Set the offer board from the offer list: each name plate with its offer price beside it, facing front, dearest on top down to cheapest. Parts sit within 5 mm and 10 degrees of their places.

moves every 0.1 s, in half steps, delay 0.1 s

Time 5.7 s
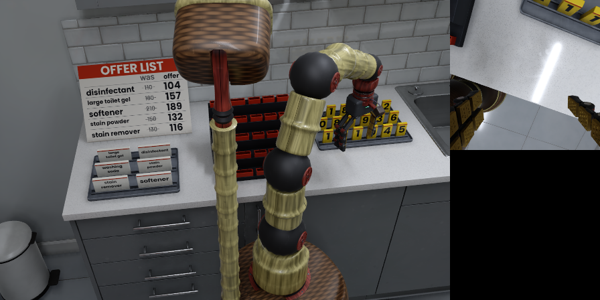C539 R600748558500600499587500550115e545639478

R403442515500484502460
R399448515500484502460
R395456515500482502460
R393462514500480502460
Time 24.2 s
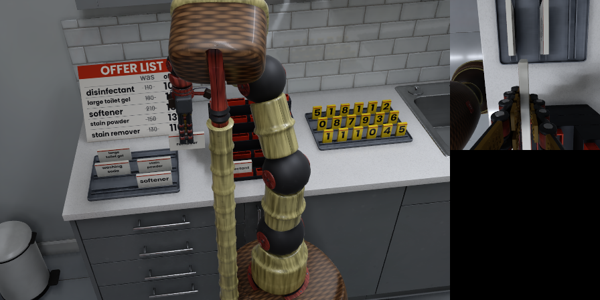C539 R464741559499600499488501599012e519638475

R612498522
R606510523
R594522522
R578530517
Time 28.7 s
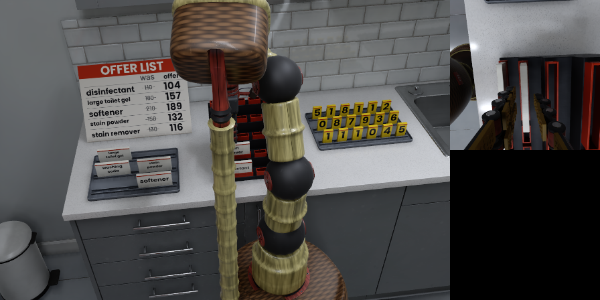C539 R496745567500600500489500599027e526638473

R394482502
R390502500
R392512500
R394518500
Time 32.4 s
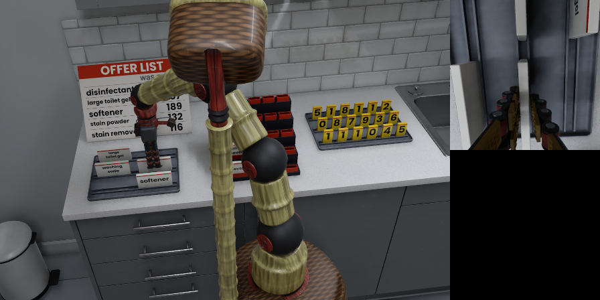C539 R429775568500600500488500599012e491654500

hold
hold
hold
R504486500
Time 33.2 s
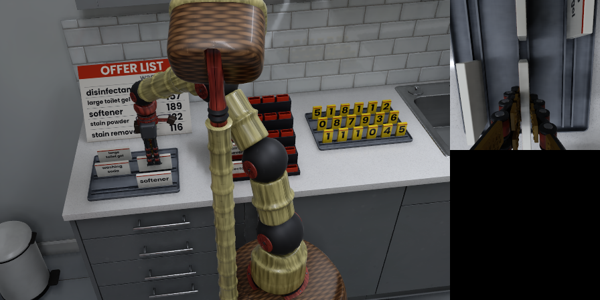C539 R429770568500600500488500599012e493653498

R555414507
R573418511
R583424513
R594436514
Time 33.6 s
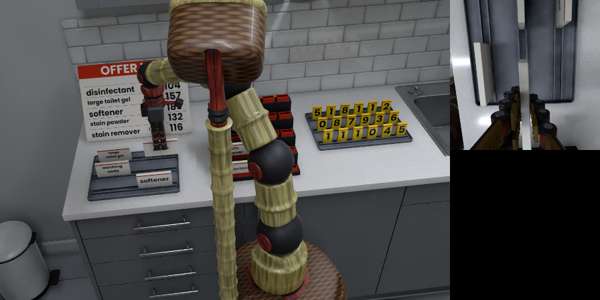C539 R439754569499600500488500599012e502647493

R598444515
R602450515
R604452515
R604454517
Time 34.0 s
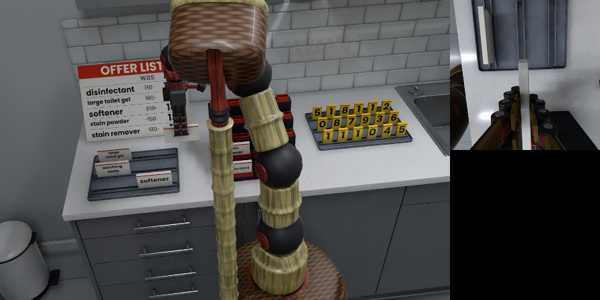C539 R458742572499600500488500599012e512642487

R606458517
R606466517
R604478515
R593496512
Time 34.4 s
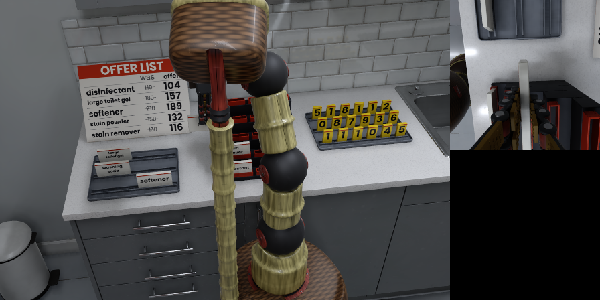C539 R480733576499600500488500599012e520639482

R579512511
R557524509
R539530505
R520526500
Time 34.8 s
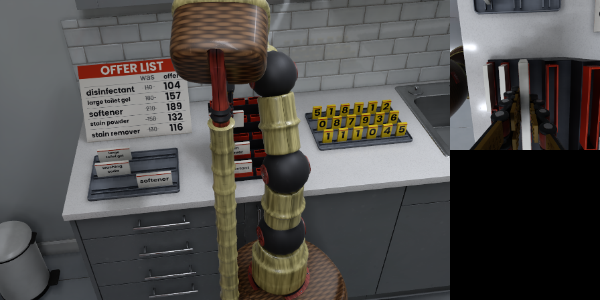C539 R496735578499600499488500599012e524639481

R508516499
hold
R502500498
hold
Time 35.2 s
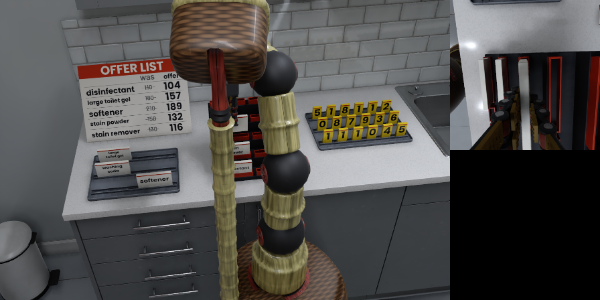C539 R498739579500600499488501599012e524639482

hold
R502508500500502500500
R502520500
R502524498
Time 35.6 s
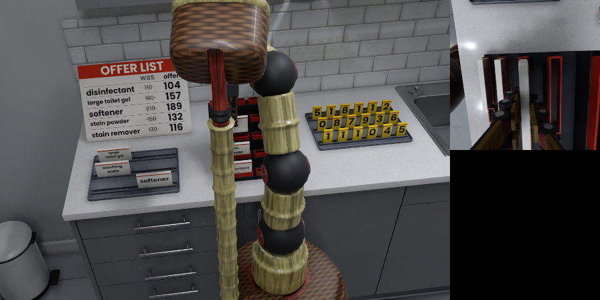C539 R498741579500600499489501599012e524639482

R502520498
R502516498
R502518498
R502518498
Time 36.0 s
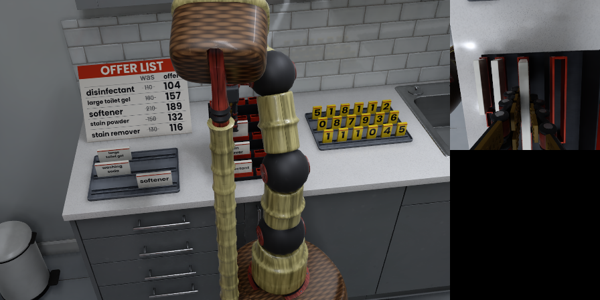C539 R498746579500600499489501599012e524640484

R500516498
hold
R502500498
hold
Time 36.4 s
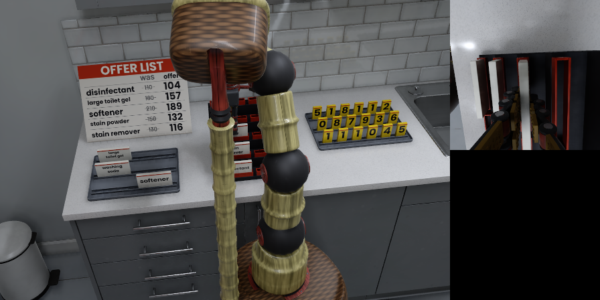C539 R498749579500600500489500599012e524640485

hold
R502502498500500500515
hold
hold
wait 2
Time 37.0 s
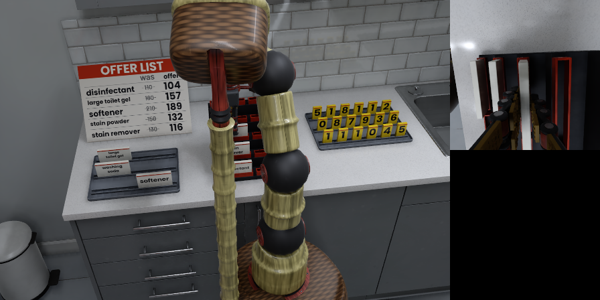C539 R498749579500600500489500599016e523641485

R502494498
R502490498
R502482498
R502464498
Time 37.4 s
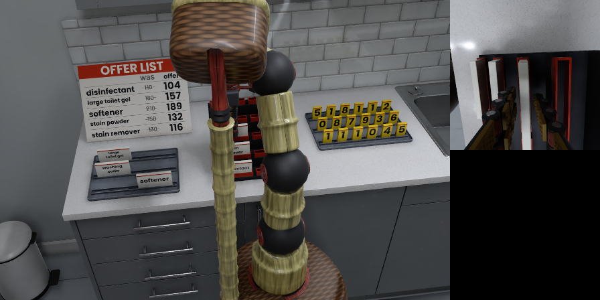C539 R498749579500600500489500599027e524640484

R500440498
R484428499
R456426500
R426446503
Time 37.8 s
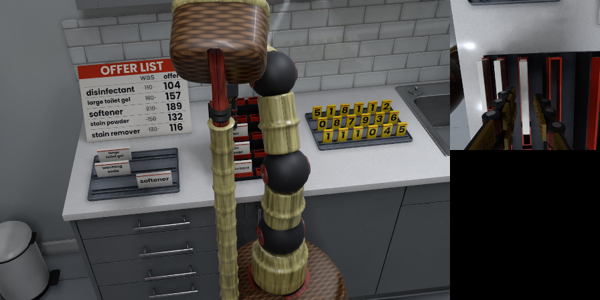C539 R497738579500600500489500599027e524639481

R402474505
R392502504
R390518502
R394526500
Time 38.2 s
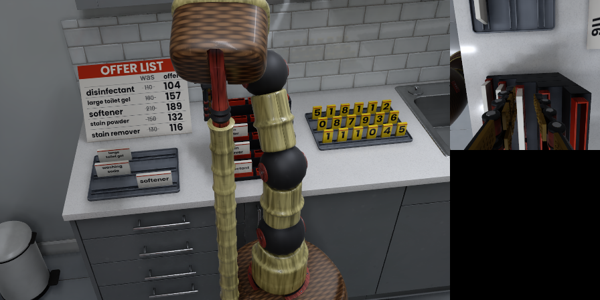C539 R478732580501600500489500599027e518640486

R396532499
R396532501
R394528504
R392522504
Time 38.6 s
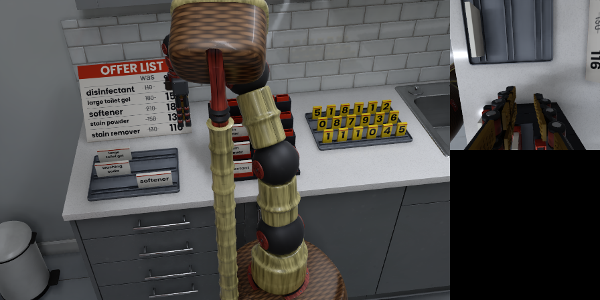C539 R455739581501600500489500599027e508644494

R392516504
R392512504
R392512502
R392516502
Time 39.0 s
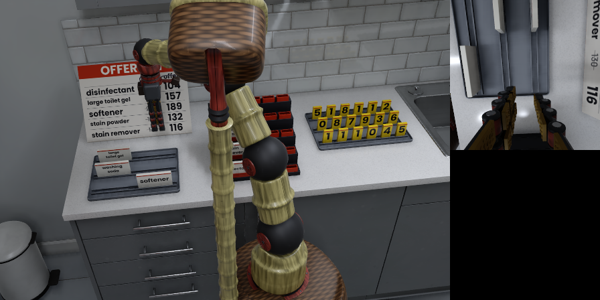C539 R432743582501600500489500599027e495651501

R392520504
R396526503
R400534503500498504500
R410540502
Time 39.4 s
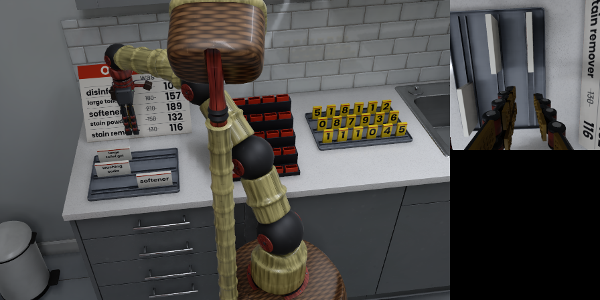C539 R408747583501600500489500599027e481661508

R426546503
R446544501500500502500
R468542501
R486534499
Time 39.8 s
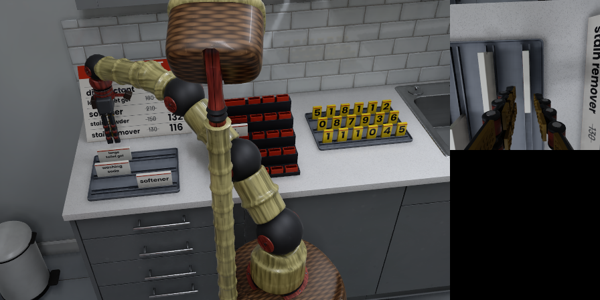C539 R392757584501600499489501599027e469672513

R496524498
R500510500
R502502500
hold
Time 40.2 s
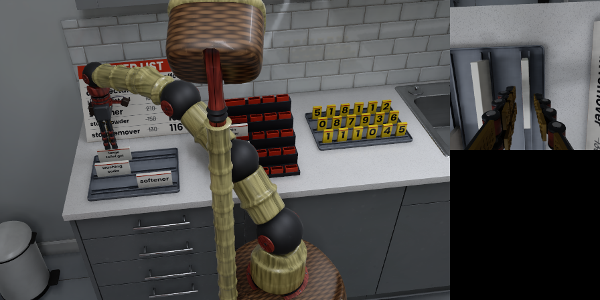C539 R389763584501600500489501599027e467675514

R504498498
hold
R504500500
R504508502
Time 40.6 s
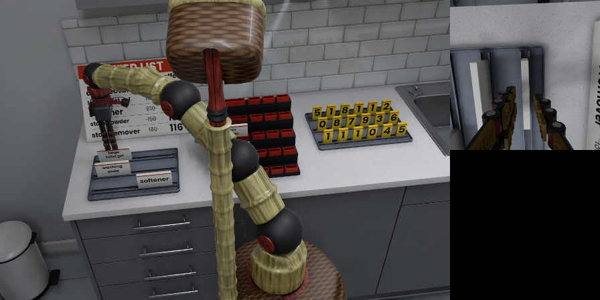C539 R389763584500600500489500599027e467675514

R504520502500502500500
R504534500
R504538500
R504536500
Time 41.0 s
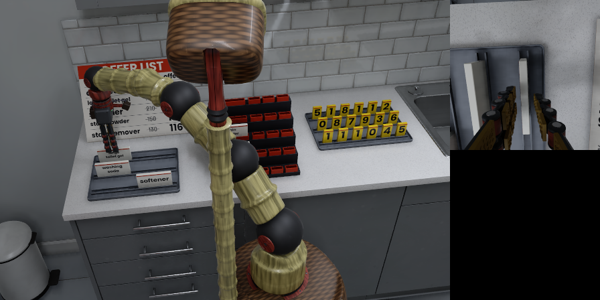C539 R389768584500600500489500599027e466677515

R504524498
R504512498
R504504498
hold
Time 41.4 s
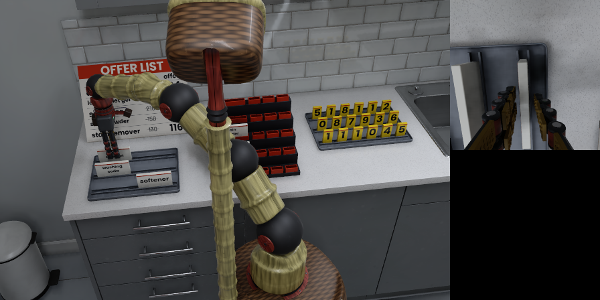C539 R389774584500600500489500599027e465678515

hold
R502496500500500502474
hold
R504496500500500500500
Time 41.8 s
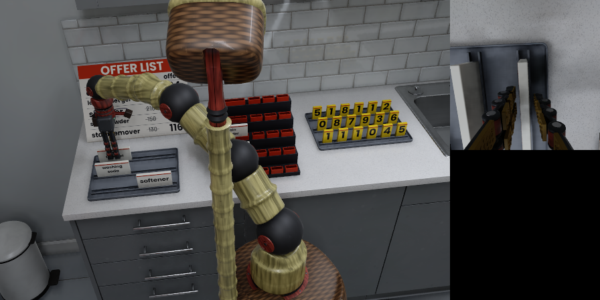C539 R389775584500600500489500599027e466678515

R504496498
hold
hold
hold
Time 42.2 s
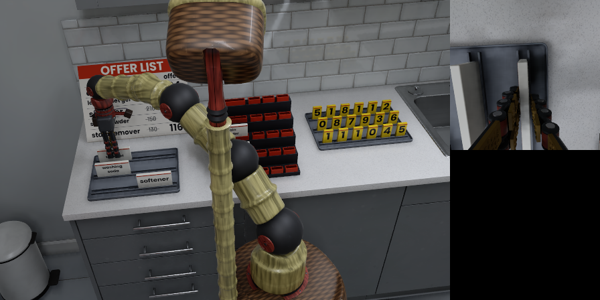C539 R389775584500600500489500599012e466678515

hold
R504494500
R504486500
R504472500
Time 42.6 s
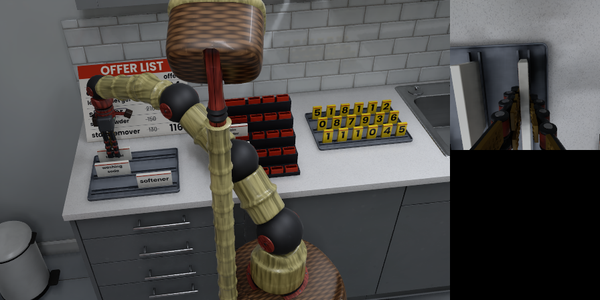C539 R389775584500600500489500599012e466678515

R506450497
R514432499
R540420502
R567418504
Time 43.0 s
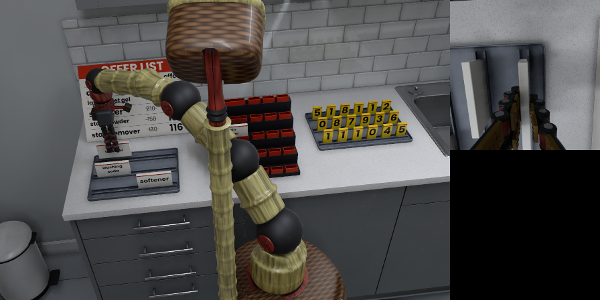C539 R390767584500600500489500599012e467675514

R587426504
R595434504
R599444505
R601450507
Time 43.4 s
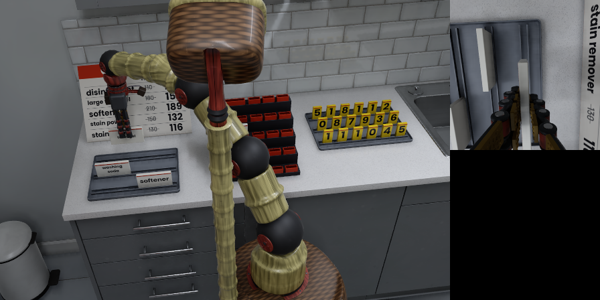C539 R407752585499600500489500599012e479663510

R605456507
R609460506
R609460506
R607458506
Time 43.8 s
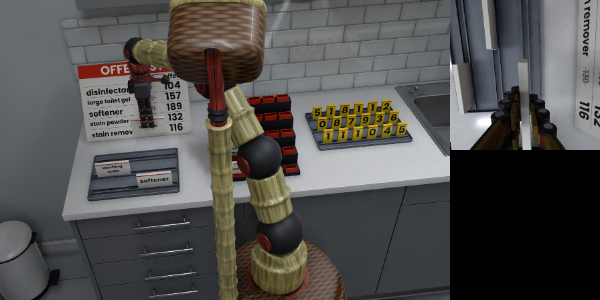C539 R428743586499600500489500599012e493654505

R607456506
R605454507
R605452507
R605450507
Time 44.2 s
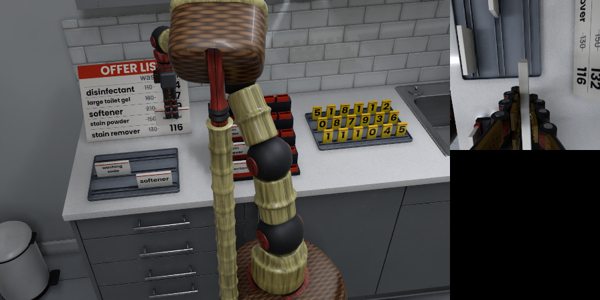C539 R450734588499600500489500599012e505647499

R605454507502500498500
R607458506
R607466506
R607478506
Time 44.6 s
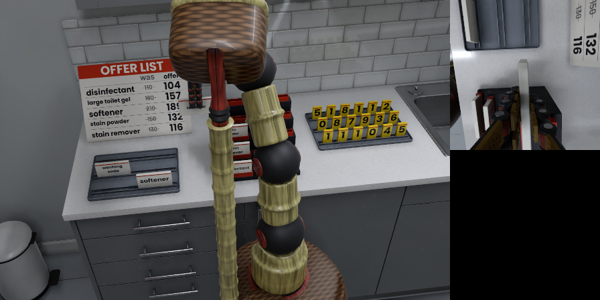C539 R472725589499600500489500599012e515642493

R597494505
R583504505
R561518505
R542524502
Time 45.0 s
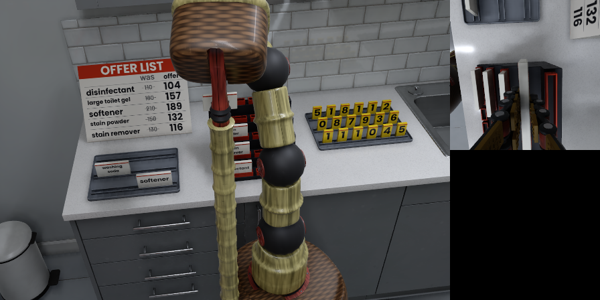C539 R492723590499600500489500599012e521641490

R522522500
R510514497
R502506498
R500500498
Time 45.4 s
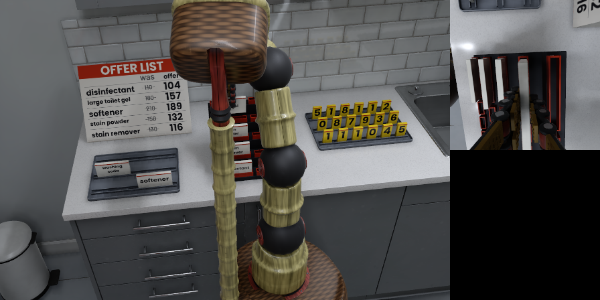C539 R497728591500600500489500599012e523641490

hold
hold
R502506498
R500518498
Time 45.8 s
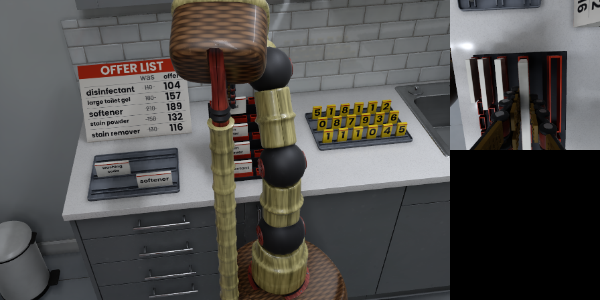C539 R497729591500600500489500599012e523641490

R500522498
R500520498
R502518498
R502518498
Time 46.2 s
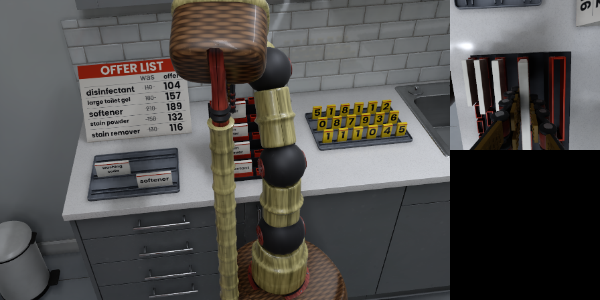C539 R497734591500600500489500599012e522641491

R502518498
R502516498
R502508498
hold
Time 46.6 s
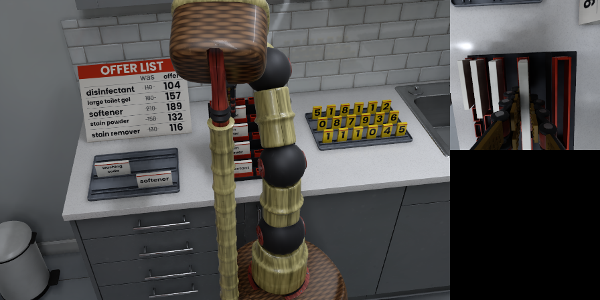C539 R497738591500600500489500599012e522642492

hold
R502500498500500500515
hold
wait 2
Re495494512
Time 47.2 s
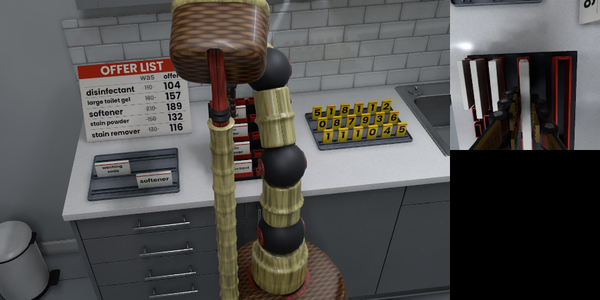C539 R497738591500600500489500599018e522642492

hold
hold
hold
R500490498
R500482498
